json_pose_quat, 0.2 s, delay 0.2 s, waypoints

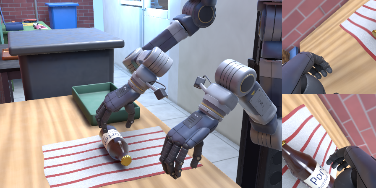R 483 13 889, 1 -30 -95, 100 1 0, 58, tips 15 10 124, 21 84 126, 4 83 125, -13 84 122, -27 84 111. L 409 299 896, 0 -2 -100, -100 0 0, 45, tips 15 -17 124, 21 -77 125, 4 -77 125, -12 -78 122, -27 -80 109. Base. Camera 724 870 1287, -33 -89 -31, -94 35 0
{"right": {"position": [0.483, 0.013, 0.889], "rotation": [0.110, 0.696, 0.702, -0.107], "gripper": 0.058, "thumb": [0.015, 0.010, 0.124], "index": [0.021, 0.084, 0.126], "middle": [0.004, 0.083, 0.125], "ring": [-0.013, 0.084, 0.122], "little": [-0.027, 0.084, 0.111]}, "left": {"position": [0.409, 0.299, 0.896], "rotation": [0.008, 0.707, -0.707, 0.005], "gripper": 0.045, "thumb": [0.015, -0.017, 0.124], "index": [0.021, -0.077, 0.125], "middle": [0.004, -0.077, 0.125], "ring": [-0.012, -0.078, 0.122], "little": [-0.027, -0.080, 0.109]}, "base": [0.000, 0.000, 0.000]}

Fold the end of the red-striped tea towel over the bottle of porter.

{"right": {"position": [0.417, -0.042, 0.887], "rotation": [0.016, 0.705, 0.708, -0.016], "gripper": 0.046, "thumb": [0.015, 0.019, 0.124], "index": [0.021, 0.076, 0.126], "middle": [0.004, 0.077, 0.125], "ring": [-0.013, 0.077, 0.122], "little": [-0.027, 0.081, 0.109]}, "left": {"position": [0.377, 0.224, 0.880], "rotation": [0.001, 0.707, -0.707, 0.000], "thumb": [0.015, -0.016, 0.124], "index": [0.021, -0.077, 0.126]}}
